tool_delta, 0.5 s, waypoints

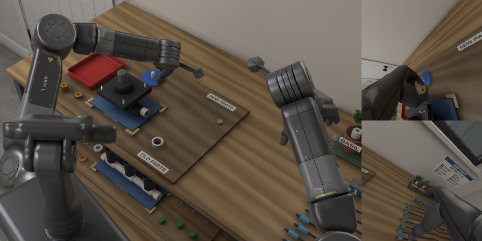R 263 731 675, 0 100 0, 77 0 64, 96, tips 15 -12 123, 21 106 124, 4 106 125, -13 107 122, -28 104 102. L -64 952 1095, -36 92 11, -29 0 -96, 9, tips 15 -30 124, 16 -63 125, 7 -45 62, -10 -42 56, -22 -42 51. Base. Camera 1061, 0 72 69, 100 0 0

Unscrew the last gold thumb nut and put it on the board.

R501500500 L547478555529501570491t501486496i502513496m500500500r500500500l500500500 B500500500
